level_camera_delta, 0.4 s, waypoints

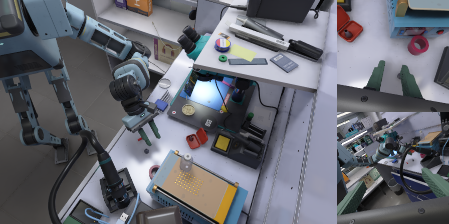R -588 475 226, 88 19 43, 39 20 -90, 110. L -46 697 364, 41 80 -44, -73 0 -69, 32. Camera 766, 1 82 57, 100 -1 0

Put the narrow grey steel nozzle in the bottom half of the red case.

R500500500 L464507492501505501500
